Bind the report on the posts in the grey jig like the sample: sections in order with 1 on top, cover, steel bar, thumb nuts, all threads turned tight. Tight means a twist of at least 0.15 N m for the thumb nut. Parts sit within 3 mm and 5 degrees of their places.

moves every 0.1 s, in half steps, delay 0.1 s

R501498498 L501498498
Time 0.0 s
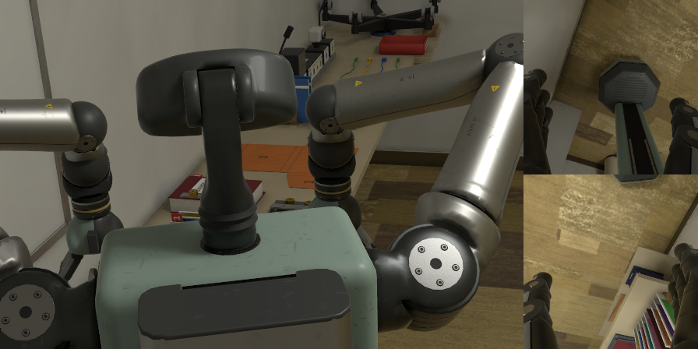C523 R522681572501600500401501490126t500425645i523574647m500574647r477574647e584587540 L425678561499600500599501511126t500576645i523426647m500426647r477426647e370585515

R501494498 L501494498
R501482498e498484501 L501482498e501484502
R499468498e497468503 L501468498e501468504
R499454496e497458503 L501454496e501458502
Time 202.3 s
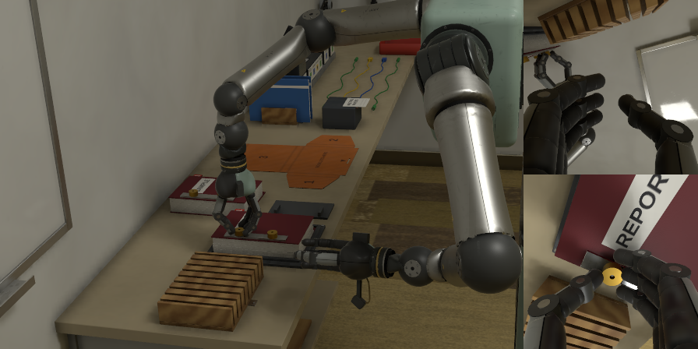C523 R475721710500600500599500514018t500483644i523512645m500518647r477512645e528618750 L510704639411506545456466417015t500518644i523485646m500485646r477485646e578663543

R502498501501620498500t500509497i500499500m500490497r500499500
R502498499501620498500t500507498m500491498r500501501
R502498499500618500500t500504499i500502501m500492498r500502501
R502498499500618500500t500502499i500503501m500493498r500503501
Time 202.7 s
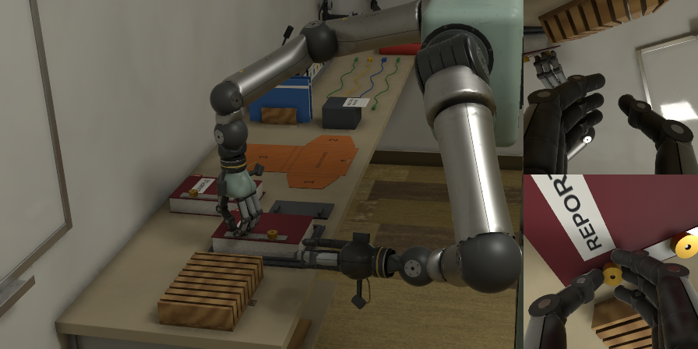C523 R475721710500600500573500431018t500483644i523510645m500519647r477510644e530625751 L510704639411506545456466417015t500518644i523485646m500485646r477485646e578663543

R502498501500616500500t500501499i500504501r500503501e499508496
R500498500500616500500t500501500m500494498r500503501e499496498
R500498500500612500500t500501500i500503501m500495499r500503501e499496498
R499498502498614499500t500502499i500501500m500494498r500501500e497500497
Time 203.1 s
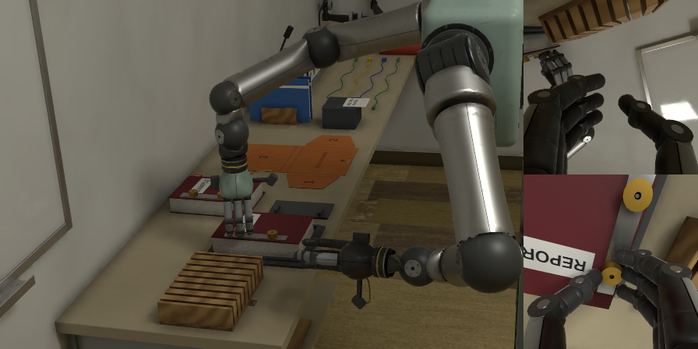C523 R476721710500600500494500400019t500482644i523513646m500518647r477513646e530627751 L510704639411506545456466417015t500518644i523485646m500485646r477485646e578663543

R499498502498614499500t500504499e499504498
R501500502500614500500e499502498
R501500502500616500500t500506498i500499500r500499500e499500498
R501498502500614500500t500507498i500498500m500494498e499500498
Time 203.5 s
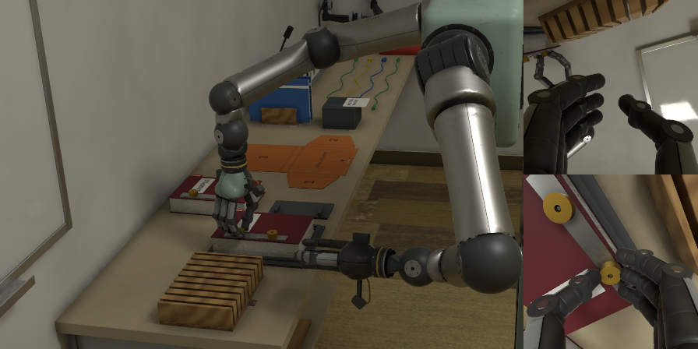C523 R475721709500600500422500438019t500481645i523514646m500517647r477514646e530628751 L510704639411506545456466417015t500518644i523485646m500485646r477485646e578663543

R501498502498614499500t500505499i500499500m500496499e498500499
R502498501498616499500t500501500i500501500m500499500
R501498502501604498500t500499500m500501500r500501500e503510497
R501500502501560498500i500502500r500502500
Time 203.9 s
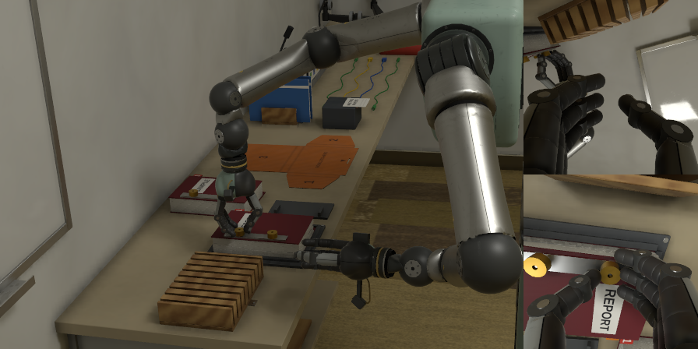C523 R475721709500600500402500520020t500480645i523513646m500517647r477513646e531628751 L510704639411506545456466417015t500518644i523485646m500485646r477485646e578663543

Rt500499500i500502500m500501500
Ri500502500m500502500r500503500
Rt500497499i500504500m500504500r500504500
Rm500503500
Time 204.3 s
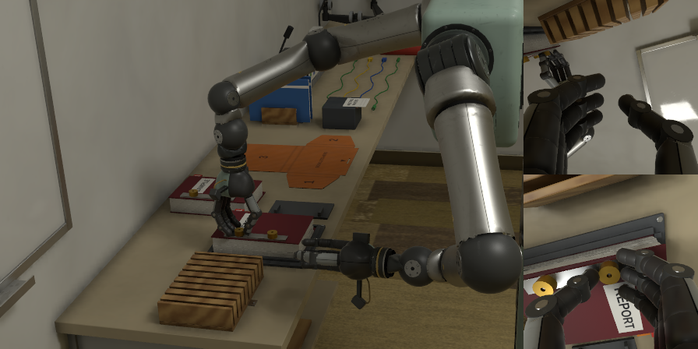C523 R475721710500600500411500545023t500478645i523515646m500519647r477515646e531629750 L510704639411506545456466417015t500518644i523485646m500485646r477485646e578663543

hold
R504498501499486502500t500499500i500502500m500501500r500502500e496490501
R504498501499442502500t500501500i500502500r500503500e492472500
R504498501499400502500i500502501
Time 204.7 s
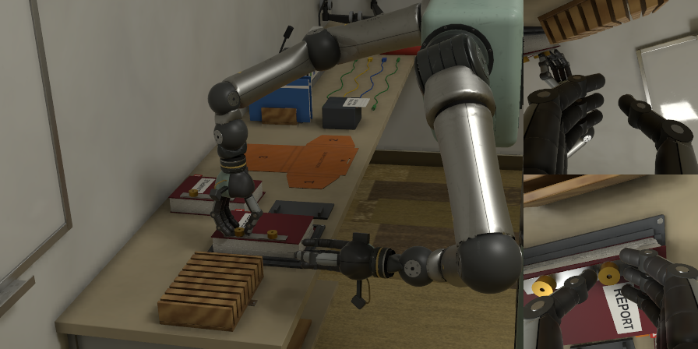C523 R475721709500600500409500541028t500476645i523519646m500521647r477518646e530628751 L510704639411506545456466417015t500518644i523485646m500485646r477485646e578663543

R502498501499382502500r500502501
R502498501499382502500i500502501
R502498501499382502500e490468491
R504498501502380501500
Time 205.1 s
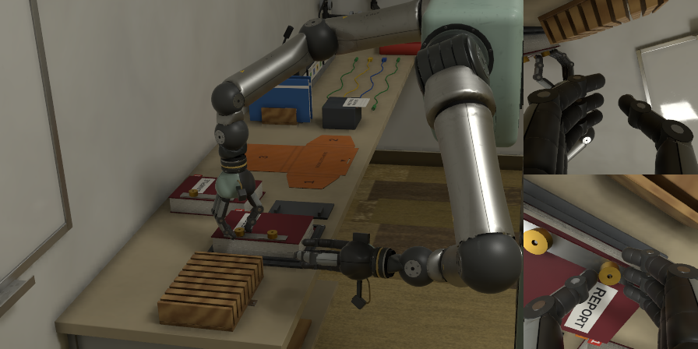C523 R475721709500600500407500463027t500477645i523521647m500522647r477521647e529622751 L510704639411506545456466417015t500518644i523485646m500485646r477485646e578663543

R502498501501380502500
R502498501499384502500
R503498503500384500500
R504498501500384500500
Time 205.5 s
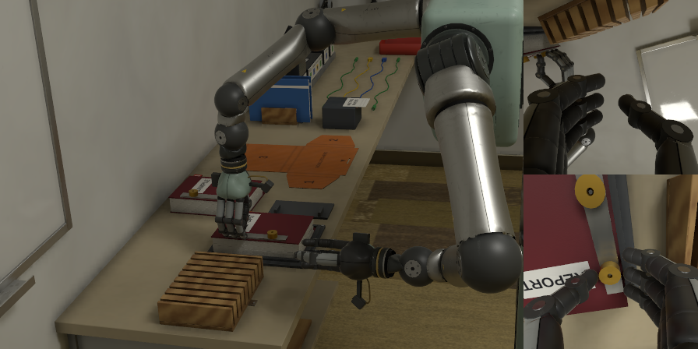C523 R475721709500600500471500404027t500477645i523521647m500522647r477521647e528615749 L510704639411506545456466417015t500518644i523485646m500485646r477485646e578663543

R502498499499384502500
R502498501499384502500
R502498501501382502500
R502498501501382502500e495466476
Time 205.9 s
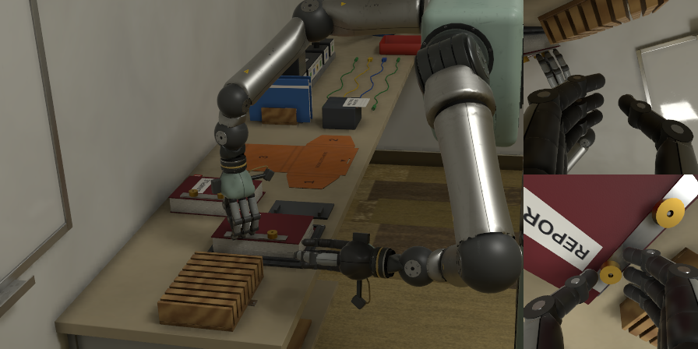C523 R475721710500600500555500416027t500477645i523521647m500522647r477521647e526609746 L510704639411506545456466417015t500518644i523485646m500485646r477485646e578663543

R502498501499382502500
R504498501499382502500
R503498503499384502500e497478480
R501498502500386500500e498492487
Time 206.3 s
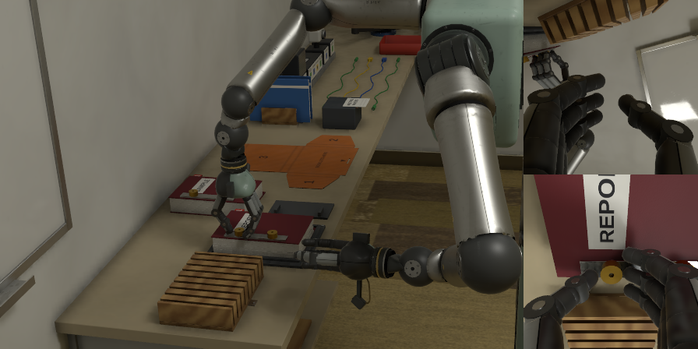C523 R475721709500600500599500489027t500477645i523521647m500522647r477521647e525602742 L510704639411506545456466417015t500518644i523485646m500485646r477485646e578663543

R502498501500386500500e499502498
R502498501499386502500e500502500
R504498501499388502500e500500500
R504498501499386502500e500504500
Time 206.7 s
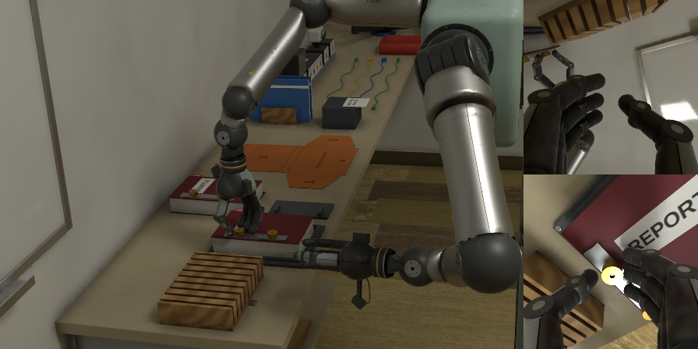C523 R475721710500600500573500568027t500477645i523521647m500522647r477521647e525601741 L510704639411506545456466417015t500518644i523485646m500485646r477485646e578663543

R502498501499386502500e499500496
R502500501501386502500i500499500m500498500r500499500e499502498
R502498501501386502500t500503501i500496500m500495500r500495500e499496496
R504498501499386502500t500504501i500495500
